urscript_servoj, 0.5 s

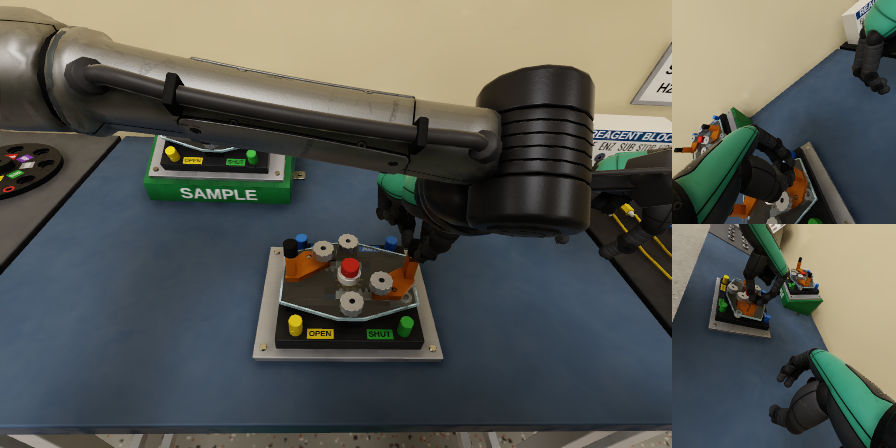R joints 145 118 -109 123 104 -85 -29, 359 -406 107, 0 1 -100, 77 64 1, 33, tips 15 23 124, 23 71 125, 7 71 125, -10 40 66, -21 39 60. L joints 120 -4 -92 103 66 -86 97, 390 -195 110, 6 -3 -100, -97 23 -6, 4, tips 16 -37 123, 25 -54 125, 5 -58 125, -10 -43 56, -22 -42 51. Torso joints 180. Base. Head -16 32. Camera 176 -24 378, 69 -23 -69, -26 -96 6
servoj([2.5222, 2.0612, -1.9023, 2.1437, 1.8167, -1.4748, -0.5116]) # right
rq_move(168) # right
set_thumb([0.015, 0.023, 0.124]) # right
set_index([0.023, 0.071, 0.125]) # right
set_middle([0.007, 0.071, 0.125]) # right
set_ring([-0.010, 0.040, 0.066]) # right
set_little([-0.021, 0.039, 0.060]) # right
servoj([2.0907, -0.0748, -1.6013, 1.7985, 1.1531, -1.5020, 1.6926]) # left
rq_move(245) # left
set_thumb([0.016, -0.037, 0.123]) # left
set_index([0.025, -0.054, 0.125]) # left
set_middle([0.005, -0.058, 0.125]) # left
set_ring([-0.010, -0.043, 0.056]) # left
set_little([-0.022, -0.042, 0.051]) # left
set_torso([0.180])
set_base([0.000, 0.000, 0.0000])
set_head([-0.2728, 0.5575])

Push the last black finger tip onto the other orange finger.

servoj([2.5210, 2.0602, -1.9059, 2.1401, 1.8157, -1.4722, -0.5149]) # right
rq_move(167) # right
set_index([0.023, 0.070, 0.125]) # right
servoj([2.0296, -0.0155, -1.6106, 1.8522, 1.0878, -1.4097, 1.5697]) # left
rq_move(255) # left
set_thumb([0.017, -0.056, 0.115]) # left
set_index([0.021, -0.044, 0.120]) # left
set_middle([0.005, -0.047, 0.119]) # left
set_ring([-0.010, -0.043, 0.055]) # left
set_little([-0.021, -0.042, 0.051]) # left
set_base([0.000, 0.000, -0.0001])
set_head([-0.2755, 0.5563])
